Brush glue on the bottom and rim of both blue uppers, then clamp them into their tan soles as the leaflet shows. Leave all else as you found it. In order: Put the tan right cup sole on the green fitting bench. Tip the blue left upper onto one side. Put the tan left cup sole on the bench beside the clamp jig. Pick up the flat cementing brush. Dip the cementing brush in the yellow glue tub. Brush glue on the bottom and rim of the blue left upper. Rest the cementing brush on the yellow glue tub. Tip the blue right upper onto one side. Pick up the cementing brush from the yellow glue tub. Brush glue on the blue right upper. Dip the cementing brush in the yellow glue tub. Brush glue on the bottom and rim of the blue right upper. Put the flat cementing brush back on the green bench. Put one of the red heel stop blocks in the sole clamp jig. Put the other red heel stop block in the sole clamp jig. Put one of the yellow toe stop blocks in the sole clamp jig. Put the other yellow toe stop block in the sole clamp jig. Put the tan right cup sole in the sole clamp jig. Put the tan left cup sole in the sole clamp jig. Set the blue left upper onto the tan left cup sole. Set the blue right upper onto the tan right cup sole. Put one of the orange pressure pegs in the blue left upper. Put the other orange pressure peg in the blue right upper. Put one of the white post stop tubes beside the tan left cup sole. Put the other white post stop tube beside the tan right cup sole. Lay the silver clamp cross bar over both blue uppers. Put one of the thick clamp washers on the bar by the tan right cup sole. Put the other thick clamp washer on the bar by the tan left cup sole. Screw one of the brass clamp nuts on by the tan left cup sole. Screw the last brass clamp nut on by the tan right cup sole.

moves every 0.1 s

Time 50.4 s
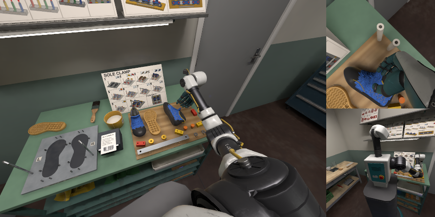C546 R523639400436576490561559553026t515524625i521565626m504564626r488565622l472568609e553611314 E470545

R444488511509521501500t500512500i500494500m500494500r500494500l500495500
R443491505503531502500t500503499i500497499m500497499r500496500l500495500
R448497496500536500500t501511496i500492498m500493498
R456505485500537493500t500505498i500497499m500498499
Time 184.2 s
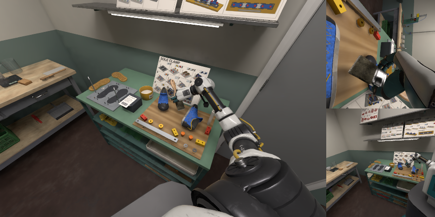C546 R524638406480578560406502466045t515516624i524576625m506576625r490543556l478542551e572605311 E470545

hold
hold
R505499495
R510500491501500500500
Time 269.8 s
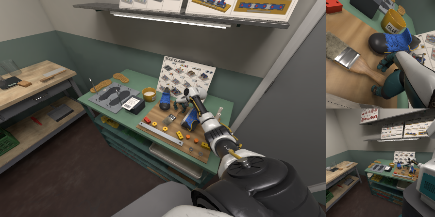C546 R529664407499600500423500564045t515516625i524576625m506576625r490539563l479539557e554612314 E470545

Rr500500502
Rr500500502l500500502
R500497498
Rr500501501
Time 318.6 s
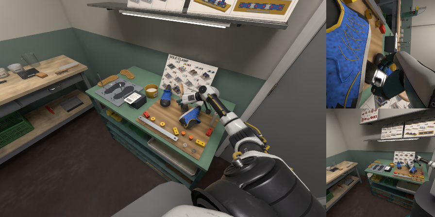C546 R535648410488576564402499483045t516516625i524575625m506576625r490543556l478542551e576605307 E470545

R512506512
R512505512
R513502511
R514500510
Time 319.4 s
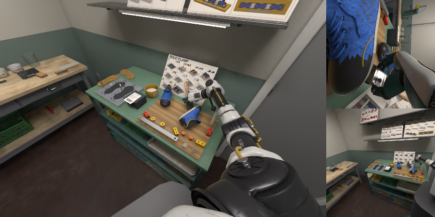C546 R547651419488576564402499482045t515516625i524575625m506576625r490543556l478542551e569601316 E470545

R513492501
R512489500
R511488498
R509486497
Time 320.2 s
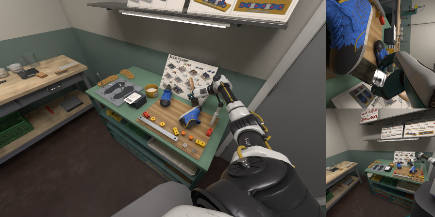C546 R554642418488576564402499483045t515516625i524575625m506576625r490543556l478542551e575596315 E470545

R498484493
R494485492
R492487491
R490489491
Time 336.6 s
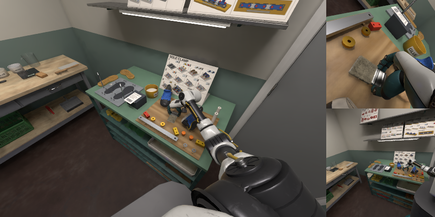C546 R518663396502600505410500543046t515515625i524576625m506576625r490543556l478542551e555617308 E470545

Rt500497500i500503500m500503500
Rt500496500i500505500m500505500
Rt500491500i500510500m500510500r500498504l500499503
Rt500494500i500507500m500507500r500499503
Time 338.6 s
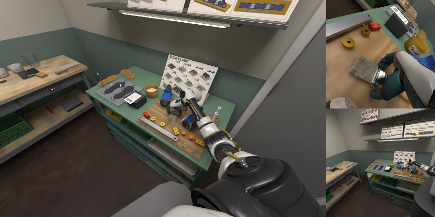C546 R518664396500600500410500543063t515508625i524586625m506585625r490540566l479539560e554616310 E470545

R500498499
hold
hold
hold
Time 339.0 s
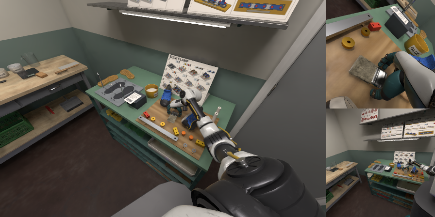C546 R518664396500600500410500543063t515508625i524586625m506586625r490540566l479539560e554615310 E470545

hold
hold
Ri500498500m500499500
Rt500504500i500495500m500495500
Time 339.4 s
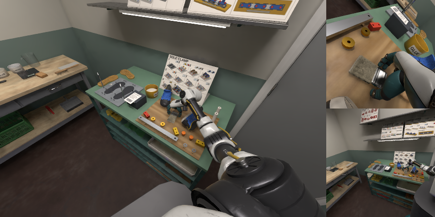C546 R518664396500600500410500543062t515508625i524585625m506586625r490540566l479539560e554615310 E470545

R500498498i500495500
Ri500495500m500495500
Rt500503500i500495500m500495500
Rt500504500i500495500m500495500
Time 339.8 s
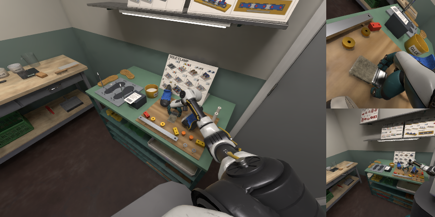C546 R518664396500600500410500543051t515512625i524578625m506579625r490540566l479539560e554615310 E470545

Ri500495500m500495500
Rt500504500i500495500m500495500
Rt500501500i499499500m500499500
Rt501514498i499495499m500495498r500500498l500500498
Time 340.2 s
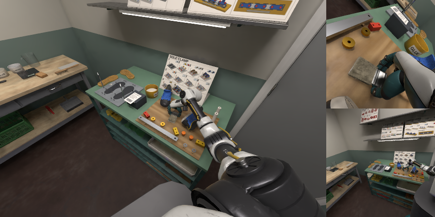C546 R518664396500600500410500543049t515512625i524576626m506576625r490540566l479539560e554615310 E470545

Rt502526495i499490498m500490497r500500497
Rt502532493i499486497m500487496l501500497
Rt502529493i499485497r500500497
Rt502531492i498483496m499484495r500500497l501500497
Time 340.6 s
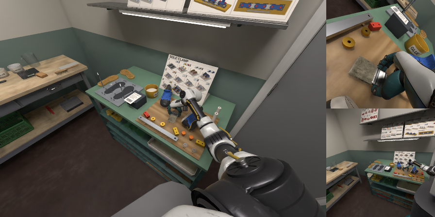C546 R518664396500600500410500543045t515516624i524575625m507576625r490540563l479539557e554615310 E470545

Rr500500497
Rm499484496r500500497l500500498
Rr500500497l500500498
hold
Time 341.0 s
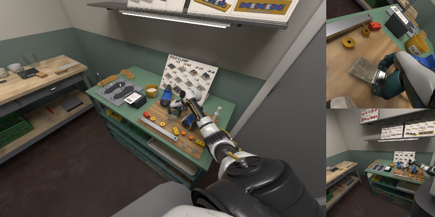C546 R518664396500600500410500543045t515515624i524575625m506576625r490540559l479539554e554615310 E470545

Rr500501498l500501498
hold
hold
R499484499500501500500r499501499l500501499
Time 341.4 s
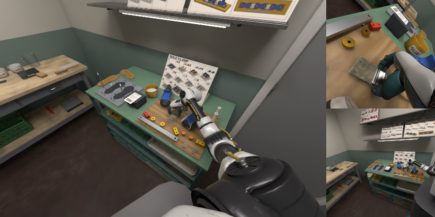C546 R518664396500600500410500543045t515515624i524575625m506576625r490541558l479540552e554615310 E470545

R497471499499504500500
R494471502498512499500
R490480504496521498500r500501499l500501499
R485484506496529498500
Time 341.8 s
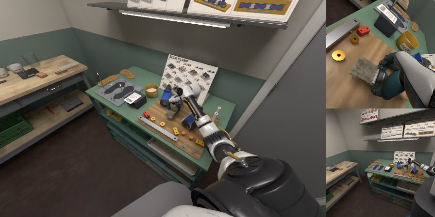C546 R515654398501600495421504561045t515515624i524575625m506576625r490542556l478542551e553616310 E470545

R483485506497534499500
R484486505499537499500
R485487503501539499500
R485487501503540499500
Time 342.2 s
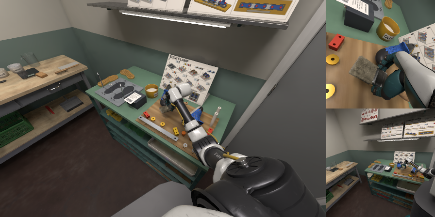C546 R509649400499600494464505593045t515515624i524575625m506576625r490542556l478542551e542620307 E470545

R486486499504539500500
R486485498505538502500
R487484497506539504500
R488484496507538505500
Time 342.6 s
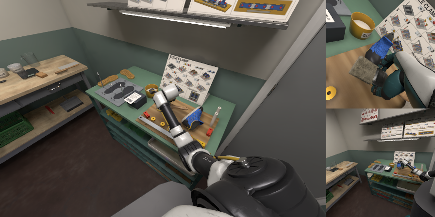C546 R504643400493600503519498598045t515515624i524575625m506576625r490542556l478542551e527624303 E470545

R490485494507538506500
R492487492508537506500
R494488490509535506500
R495490489510531505500
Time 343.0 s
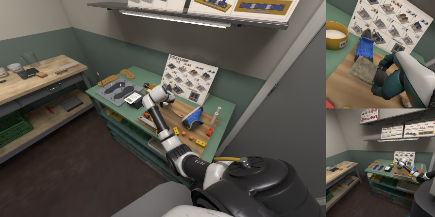C546 R501638398490597521566491575045t515515624i524575625m506576625r490542556l478542551e515624299 E470545

R497492489509526504500
R498494491507519502500
R499495494505513501500
R499497496502507501500
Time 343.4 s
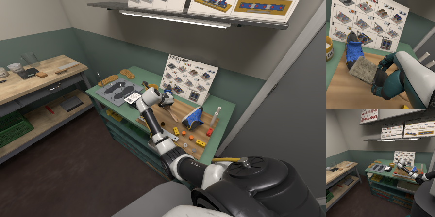C546 R500637395493595532583487555045t515515624i524575625m506576625r490542556l478542551e509624296 E470545

hold
hold
hold
B506502502
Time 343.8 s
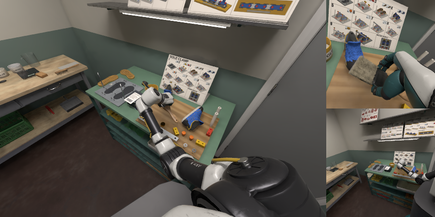C546 R500637395493595532583488554045t515515624i524575625m506576625r490542556l478542551e509624296 E470545

B515506506
B525509510
B533512513
B538515515
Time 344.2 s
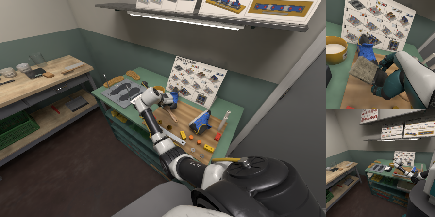C546 R499637396493595532583488554045t515515624i524575625m506576625r490542556l478542551e510624295 E470545

B540516515
B538515515
B534513514
B528511511
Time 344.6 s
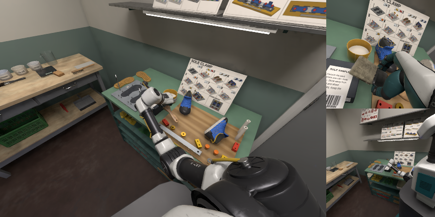C546 R501637395493595531583488554045t515515624i524575625m506576625r490542556l478542551e512624294 E470545

B519507507
B509504504
hold
Rt501531493i499484497m500484495r500501500
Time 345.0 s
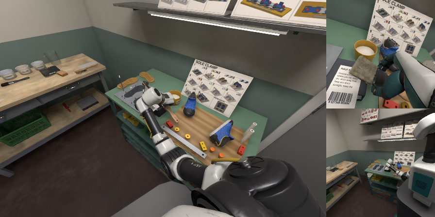C546 R501636394493595532583488554045t515515624i524575625m506576625r490542556l478542551e510624295 E470545

hold
hold
hold
hold
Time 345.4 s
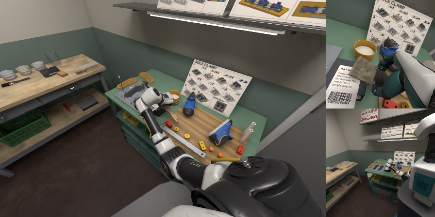C546 R500637395493595531583488554045t514515625i524574625m507576625r490543556l478542551e509624296 E470545

hold
hold
Rt504532492m499484495
hold
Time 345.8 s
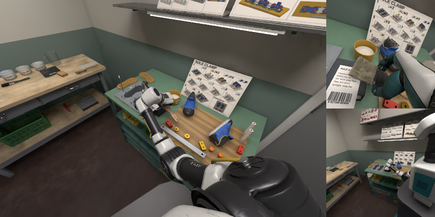C546 R500637395493595531583488554045t514515625i524575625m507576625r490543556l478542551e509624296 E470545

R499499498500502500500
R497499497501506501500
R494501495502512503500
R492503493502518504500
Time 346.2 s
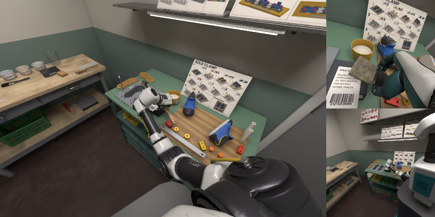C546 R499638394494594534589490544045t514515625i524575625m506575625r490543556l478542551e507623296 E470545

R490504491503523505500
R489505489504528505500
R488506489504530506500
R489505490504527505500
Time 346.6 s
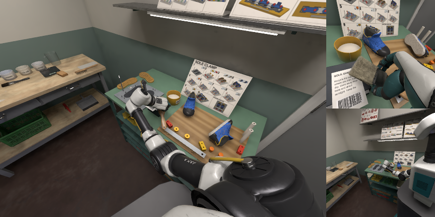C546 R495641391502592540600496505045t514515625i524575625m506575625r490543556l478542551e500618298 E470545

R491503492503522504500
R494501493502516503500
R496500495502510502500
R498499497501505501500
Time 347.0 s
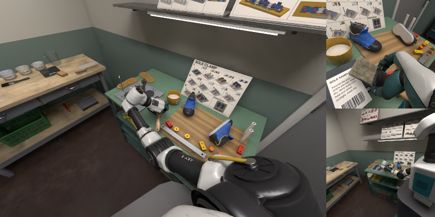C546 R493642389507590542599499484045t514515625i524575625m506575625r490543556l478542551e496614301 E470545

hold
hold
hold
R501497503499494498500
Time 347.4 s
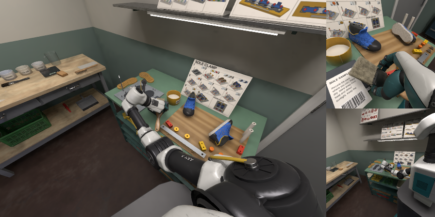C546 R493642389507591542599499484045t514515625i524575625m506575625r490543556l478542551e496614301 E470545

R504496507497488495500t504532492
R507494512496482492500
R509491517495477489500
R511489521494471485500
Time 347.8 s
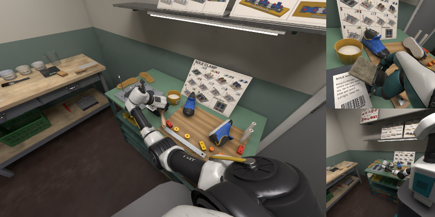C546 R496640395508592537598486513045t515515625i524575625m506575625r490543556l478542551e498615302 E470545

R512488523493467482500
R512488523492466481500
R513488524492466480500
R512488524493466479500
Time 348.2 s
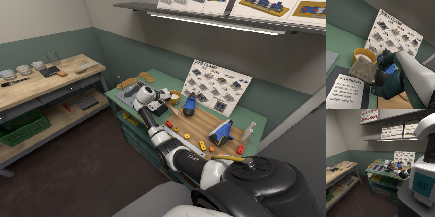C546 R502636405517593532573466559045t516515625i524575625m506575625r490543556l478542551e505618303 E470545

R512489523493465479500
R512489523494465479500
R512489523495465479500
R511489523496465478500
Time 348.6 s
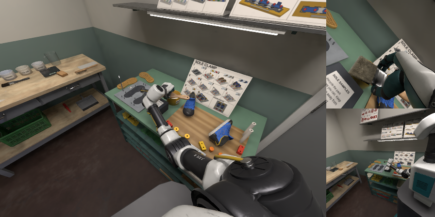C546 R507632416529589535524458588045t516515625i524575625m506575625r490543556l478542551e514620305 E470545

R511490523497466478500
R512490523497466478500
R513491522498467477500
R514492522499467476500
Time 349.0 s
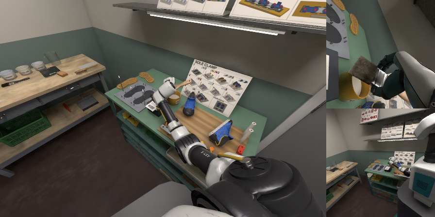C546 R512629426538580547467464587045t516515625i524575625m506575625r490543556l478542551e524619308 E470545

R514493523499468475500
R515493522499469476500
R515494522499470476500
R513494519501473479500
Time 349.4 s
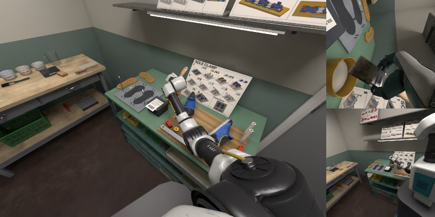C546 R519627437540567563424486563045t516515625i524575625m506575625r490543556l478542551e532614315 E470545

R510493516502477482500
R507494511502483486500
R505495508502487490500
R503497503501493495500
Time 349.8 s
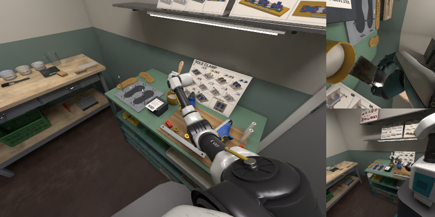C546 R521625442535558574410499544045t516515625i524575625m506575625r490543556l478542551e536609320 E470545

R501497500
hold
R499497498500500500500
hold
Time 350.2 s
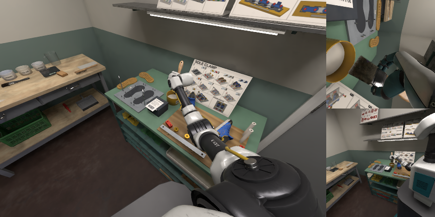C546 R522625442535558574410500543045t516515625i524575625m506575625r490543556l478542551e536608320 E470545

R499503498
R498514497501500500500
R497524496t501532492
R497528496502500499500
